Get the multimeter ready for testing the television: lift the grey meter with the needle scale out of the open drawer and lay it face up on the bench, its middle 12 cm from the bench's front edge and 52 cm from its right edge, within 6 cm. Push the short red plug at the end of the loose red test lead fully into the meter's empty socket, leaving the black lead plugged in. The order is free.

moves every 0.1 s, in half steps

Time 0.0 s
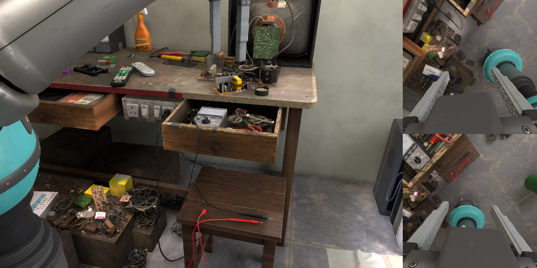C528 R508540409499600500549501413080e492492345 L434537447500600500549500413080e371501456

L500500500500500500460
L504510498
L511524494502496499500e508512507
L522544491503494496500e511524512
L532564488503492494500e515524512
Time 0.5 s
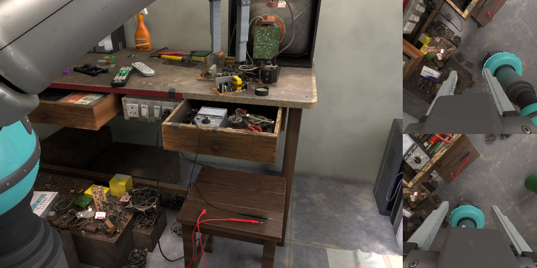C528 R508540409499600500549501413080e492492345 L438544445502600502552500414044e373503458

L536578483505490493500e519520510
L542584481507488492500e524520512
L544588480507488492500e531514511
L544590481505488493500
L543588482507488492500e543510509
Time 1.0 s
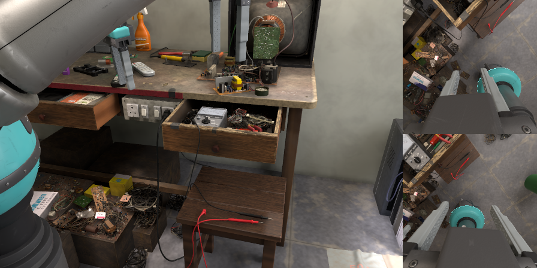C528 R508540409499600500549501413080e492492345 L449568441507599509561502421040e381507461

L543588482507490492500e552514509
L544588481506488490500e557510506
L545588483506488490500e565520504
L546588485507488492500e572530503
L546590485506486490500
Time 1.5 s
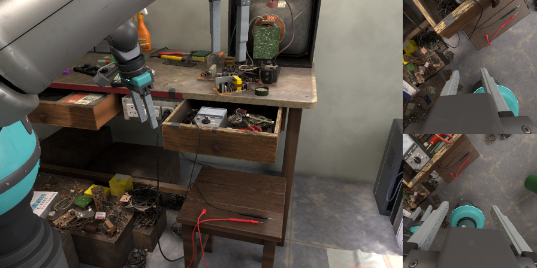C528 R508540409499600500549501413080e492492345 L462592436513598516570502428040e399512463

L549588486506488490500
L550588488507490492500
L549588490506492495500
L549586490504492495500
L552586491505492493500e569548473
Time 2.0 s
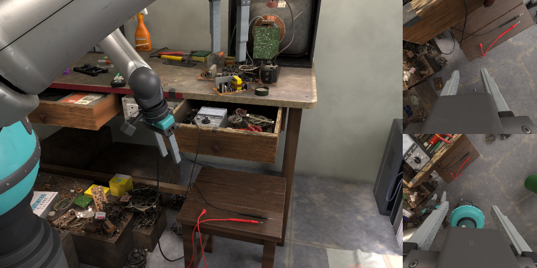C528 R508540409499600500549501413080e492492345 L475617432517596522576501435040e420524459

L555586494505492493500
L553584497505490493500
L550584501505490493500
L545584504506494495500
L538580508e529552465
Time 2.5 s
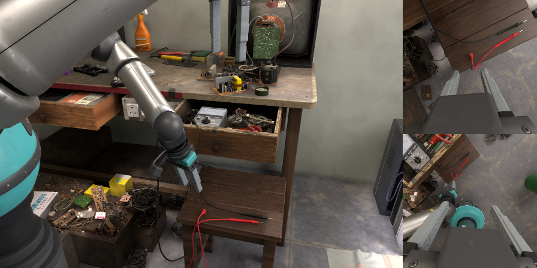C528 R508540409499600500549501413080e491492345 L489641431520594527581500441040e435541449

L528576515e516554469
L523572522e501562475
L516562521e499548480
L511544517
L506524508
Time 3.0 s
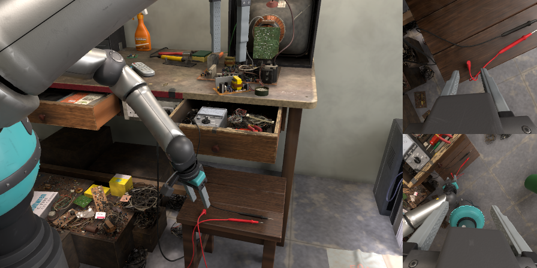C528 R508540409499600500549501413080e492492345 L493657435520594528581500441040e437554442

L502508504
hold
hold
L503512505504498500488
L505524509512496501500
L506532508517496502500
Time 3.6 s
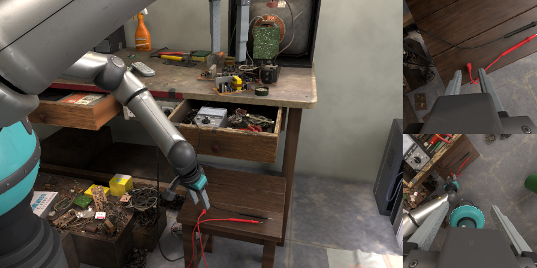C528 R508540409499600500549501413080e492492345 L494660437519593532582503442028e439557439

L508534512517498502500
L506532511510498502500
L506526511
L506522508
L504520507
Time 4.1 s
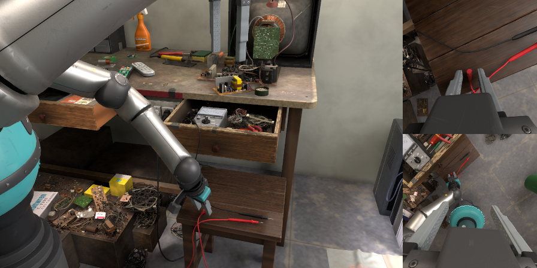C528 R508540409499600500549501413080e492492345 L496668439517590539583509444028e441565431

L502512504
hold
hold
L501500502500500500472
hold
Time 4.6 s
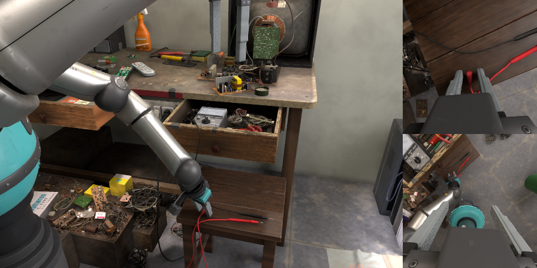C528 R508540409499600500549501413080e492492345 L496670440517590539583508444023e441566429

L500500500
hold
hold
hold
L500498500
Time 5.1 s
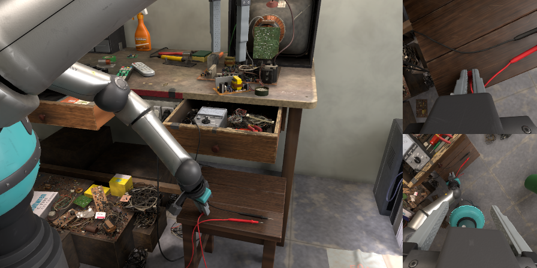C528 R508540409499600500549501413080e492492345 L496670440517590539582508444009e441566429

L500490500
L500482500
L500478500
L500480500
L499486503
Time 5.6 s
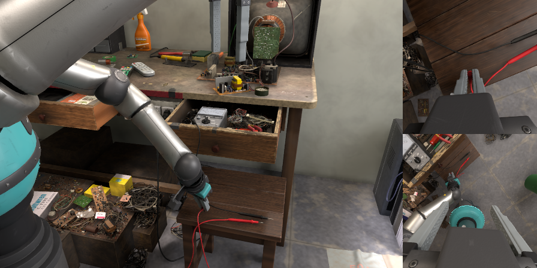C528 R508540409499600500549501413080e492492345 L496665440517590539582508444009e441563433

hold
L499500498
hold
hold
hold
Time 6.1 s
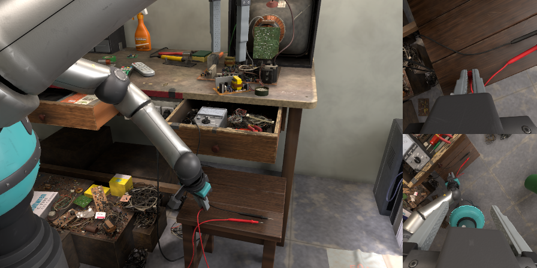C528 R508540409499600500549501413080e492492345 L496665440517590539582508444009e440562433

hold
L502486499e505486504
L502466499498502501500e503470519
L501442502497502499500e497454538
L498424501496502500500e490444546
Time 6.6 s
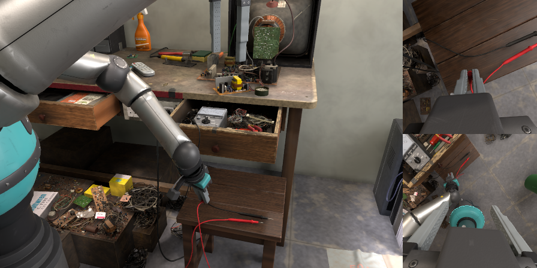C528 R508540409499600500549501413080e492492345 L496655440518591538582507443009e440556438

L502408499496504500500e488432547
L504400498496504500500e485428544
L502398499494504501500e482432539
L502396499494504501500e481432532
L504396498496504500500e482438525
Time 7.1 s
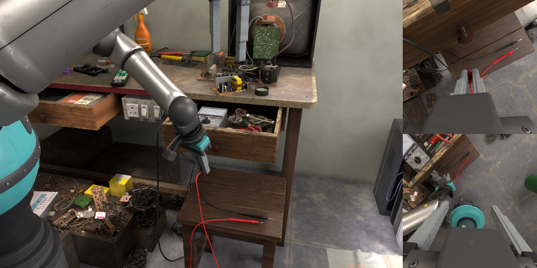C528 R508540409499600500549501413080e492492345 L496627439520592532579504439009e436538449

L504398500496504500500e480442522
L505398502496504500500e477440521
L505398502494504501500e475444517
Re498502501 L508400512494504501500e475448513
L515408528496504500500e476454510
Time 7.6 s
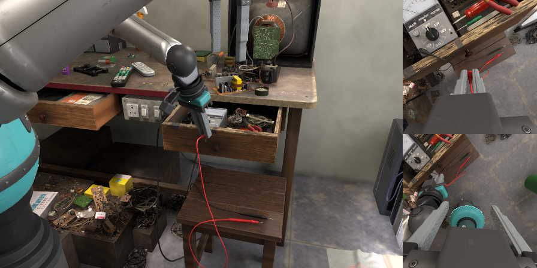C528 R508540409499600500549501413080e492491344 L498599441522594527576501435009e429522454

L523436553e481474507
L532460576e490486503
L528486576
L523502562
L517514545
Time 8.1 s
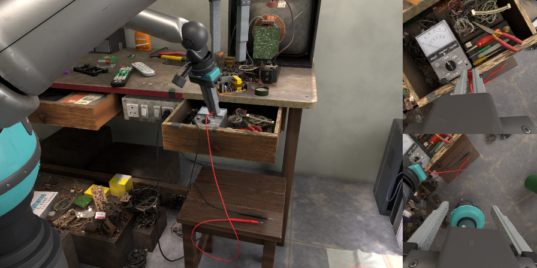C528 R508540409499600500549501413080e492492345 L505593459522594526576500435009e427519455

L510520528
L505514513
hold
hold
L500500500
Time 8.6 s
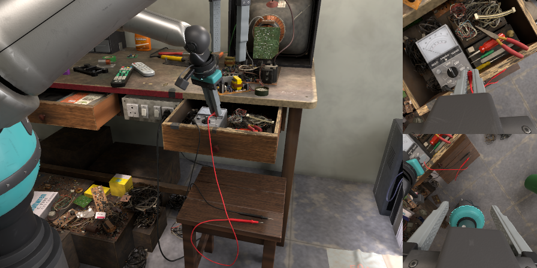C528 R508540409499600500549501413080e492492345 L506595462522594526576500435009e428521455

hold
hold
hold
hold
hold
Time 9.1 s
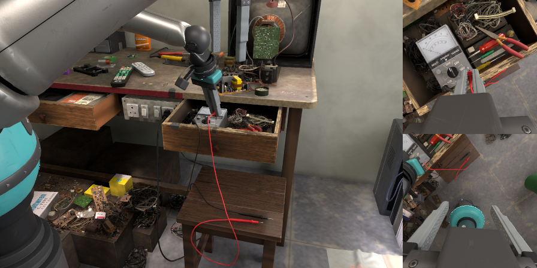C528 R508540409499600500549501413080e492492345 L506595462522594526576500435009e428521455

hold
hold
hold
hold
L500502500
L498512501
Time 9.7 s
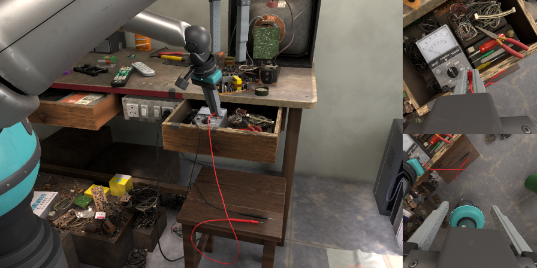C528 R508540409499600500549501413080e492492345 L506595462522594526576500435009e428521455

L499522503
L499524503
L500520500
L500516500
L500518500
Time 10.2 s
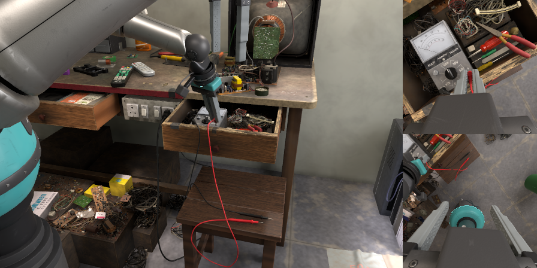C528 R508540409499600500549501413080e492492345 L506600462522594526576500435009e428524455

L500520500
L500518500
L500510500
hold
hold
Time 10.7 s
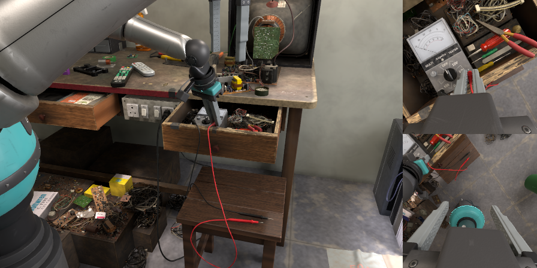C528 R508540409499600500549501413080e492492345 L506603462522594526576500435009e429526455

hold
L500504500
L500500500498500501514
hold
hold
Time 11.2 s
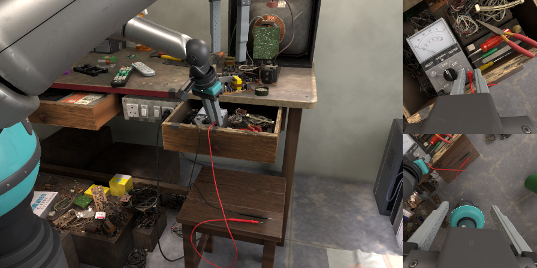C528 R508540409499600500549501413080e492492345 L506603462522594526576500435021e429526455

hold
L500498500
L502492504
L505486504
L507482505
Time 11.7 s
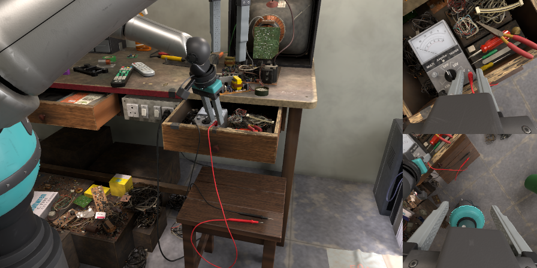C528 R508540409499600500549501413080e492492345 L506602463522594526576500435023e429525455

L506484503
L504490503
hold
hold
L500500500500500500477
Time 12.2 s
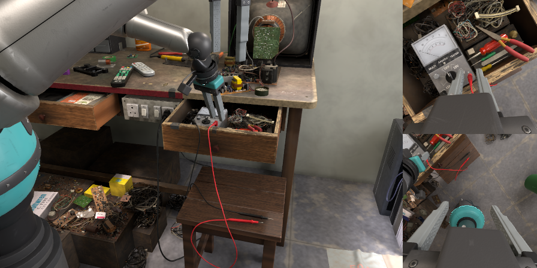C528 R508540409499600500549501413080e492492345 L507599463522594526576500435023e429524454

hold
hold
hold
hold
hold
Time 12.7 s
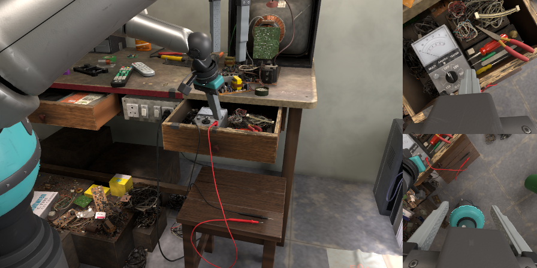C528 R508540409499600500549501413080e492492345 L507599463522594526576500435000e429524454

L498502501
L498508501
L500514500
L500518500e507500496
L499522498e505504497
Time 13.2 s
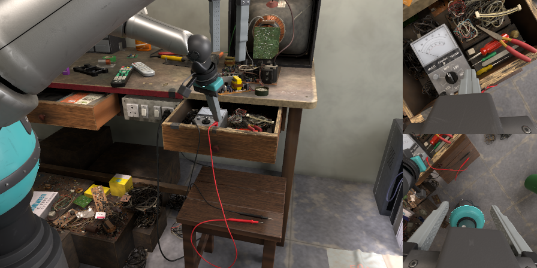C528 R508540409499600501549501413080e492492345 L507601463522594526576500435000e429524454

L499528498
L497532499
L497532499
hold
hold
L497520499
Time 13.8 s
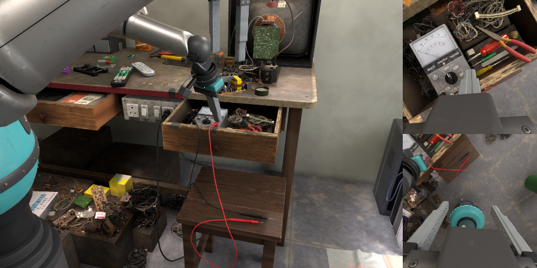C528 R508540409499600501549501413080e492492345 L507601463523594527576500435000e430525454

L497504499499502503540
L498484501500510500540
L500466504499518498540
L502468512500524496540
L501486515500528496540
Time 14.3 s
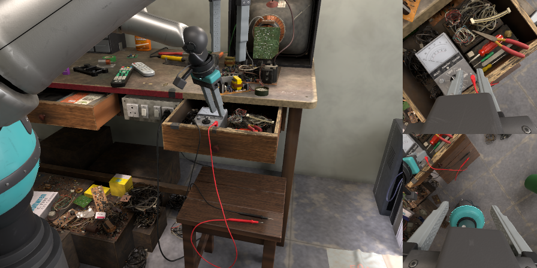C528 R508540409499600500549501413080e492492345 L507596465528593523566499425029e426523456

L499496521500532496540
L498498526500534496537
L497498529503534496500
L497498529503534496500e478504509
L499498528500536496500e481504507
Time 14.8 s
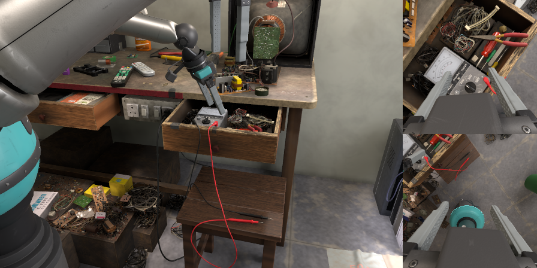C528 R508540409499600500549501413080e492492345 L506595472537592514538498408071e419524459

L498498530500536496500
L499498528502534495500
L496500527502534495500
L497500529502536495500
L497500529503536496500
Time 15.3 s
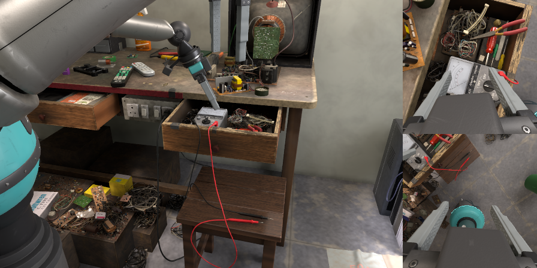C528 R508540409499600500549501413080e492492345 L506594480544590501506498400071e415528461

L498498526503534496500
L496500522500534496500
L495506521501532497500
L497512520503526496500
L499520516501520497500
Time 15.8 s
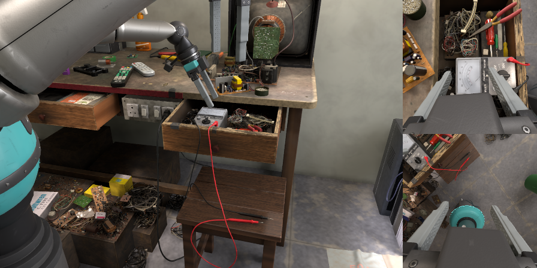C528 R508540409499600500549501413080e492492345 L505596486545588489478499402071e419533459

L499526512502516499500
L500516504502510499500
L499504503
hold
hold
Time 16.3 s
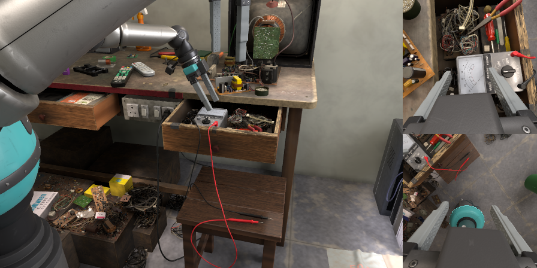C528 R508540409499600500549501413080e492492345 L504599487545588487472500404071e422536457

L499510498
L498518496
L498520496
L499516498
L500514500
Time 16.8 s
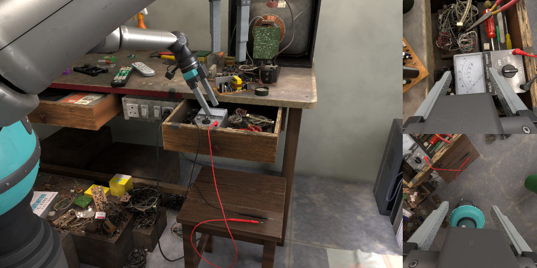C528 R508540409499600500549501413080e492492345 L504603487545588487472500404071e422537457

L500514500
L500510500
hold
hold
hold
L500504500501500502460
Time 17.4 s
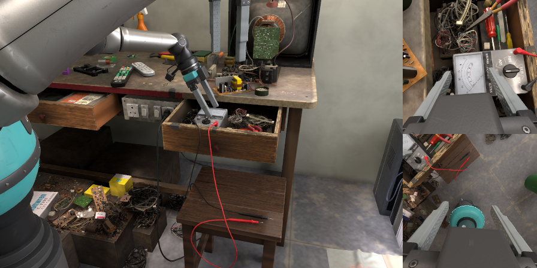C528 R508540409499600500549501413080e492492345 L504604487545588487472500404071e423538457

L500504500501500502460
L500504500500500500460
L500506500500500500460
L500506500500500500490
L500506500500500500490
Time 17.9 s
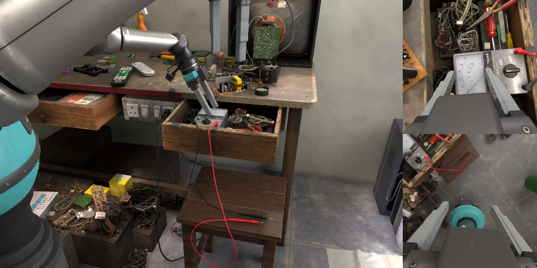C528 R508540409499600500549501413080e492492345 L504604487545588487472500404057e423538457

L500498500500500500490
L500488500
L500478500
L500468500
L499476498
